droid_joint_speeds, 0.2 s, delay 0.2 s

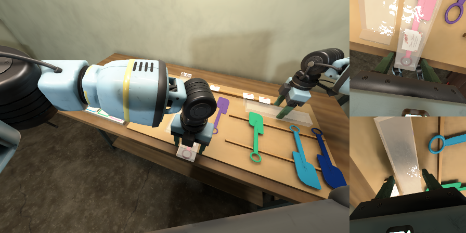R joints 137 67 -114 81 -82 80 -48, 536 -509 42, 0 0 -100, -87 49 0, 74. L joints 132 -2 -103 94 99 -77 65, 419 -88 43, 0 0 -100, -48 -88 0, 73. Torso joints 319. Base. Head -8 49. Camera 219 -11 436, 65 -9 -75, -14 -99 0

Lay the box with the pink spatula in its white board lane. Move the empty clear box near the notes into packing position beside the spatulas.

[-0.02, -0.01, 0.00, -0.01, 0.00, -0.02, -0.01, 0.46, -0.02, -0.01, -0.01, -0.02, -0.01, 0.01, -0.01, 0.46, 0.000, 0.000, 0.000, 0.00, 0.00, 0.00]
